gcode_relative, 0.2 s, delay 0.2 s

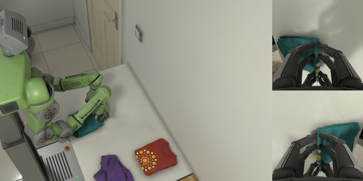R 381 -75 67, -12 0 -99, -99 0 12, 3, tips 18 -8 147, 18 11 147, -18 12 147, -18 -8 147. L 377 40 66, -12 0 -99, 99 0 -12, 1, tips 19 4 146, 18 -13 146, -18 -12 146, -18 7 146. Base. Camera 91 -1032 1658, 29 53 -79, 90 -43 5

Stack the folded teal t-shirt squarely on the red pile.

T1 G91 G1 X-7.8 Y0.3 Z19.7 A0.0 B-4.3 C0.0 S0.0
T2 G91 G1 X-6.8 Y0.1 Z20.6 A0.3 B-4.4 C0.0 S0.0
